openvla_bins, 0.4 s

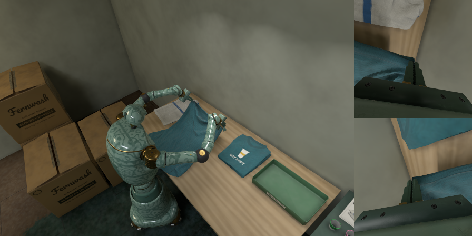R 368 47 1681, 55 19 81, -54 82 17, 2. L 135 -167 1969, 70 33 63, 55 -82 -18, 3. Base. Camera 1428, -14 -73 -67

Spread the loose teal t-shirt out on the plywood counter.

128 128 128 128 128 128 0 128 128 128 128 128 128 0 148 127 128
